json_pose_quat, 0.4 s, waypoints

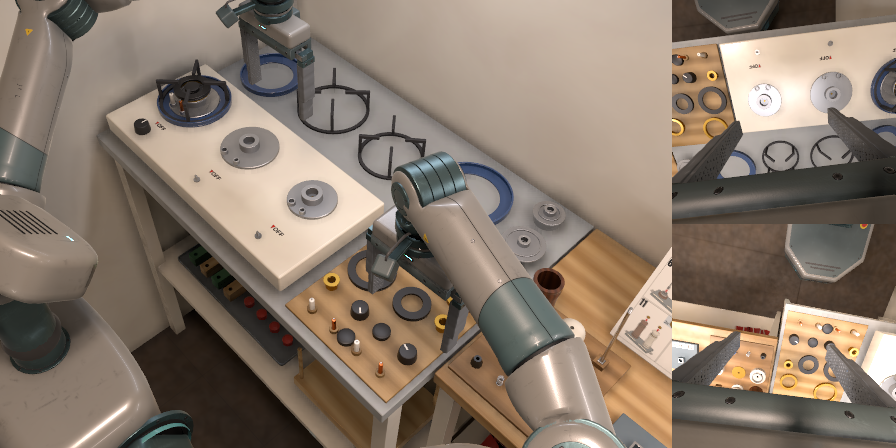R 468 -225 275, 0 0 -100, 0 100 0, 128. L 633 240 302, 0 0 -100, 0 100 0, 128. Base. Camera 0 -550 1135, 45 46 -77, 71 -70 0
{"right": {"position": [0.468, -0.225, 0.275], "rotation": [0.000, 0.000, -1.000, 0.001], "gripper": 0.128}, "left": {"position": [0.633, 0.240, 0.302], "rotation": [0.000, 0.000, 1.000, -0.002], "gripper": 0.128}, "base": [0.000, 0.000, 0.000]}

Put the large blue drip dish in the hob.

{"right": {"position": [0.471, -0.228, 0.273], "rotation": [0.002, 0.000, -1.000, 0.000]}, "left": {"position": [0.637, 0.238, 0.300], "rotation": [-0.002, 0.000, 1.000, 0.000]}, "base": [0.034, -0.009, -0.172]}
